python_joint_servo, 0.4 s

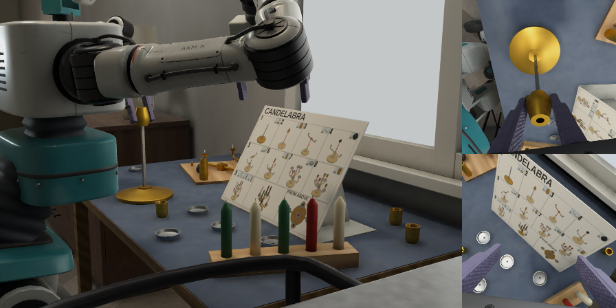R joints 98 62 -62 119 -80 99 30, 428 -235 306, 34 19 -92, 48 -88 0, 128. L joints 123 74 -106 128 -59 76 -35, 334 197 220, 1 -42 -91, 100 4 0, 40. Torso joints 257. Base. Camera -299 -1094 401, 57 80 -19, 81 -58 0
right.servo_j([1.718, 1.088, -1.080, 2.075, -1.400, 1.727, 0.532])
right.gripper.move(0.128)
left.servo_j([2.146, 1.292, -1.852, 2.239, -1.038, 1.332, -0.604])
left.gripper.move(0.040)
torso.move(0.257)
base.move(0.000, 0.000, 0.000)

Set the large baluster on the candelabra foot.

left.servo_j([2.115, 1.300, -1.866, 2.252, -1.070, 1.305, -0.612])
left.gripper.move(0.030)
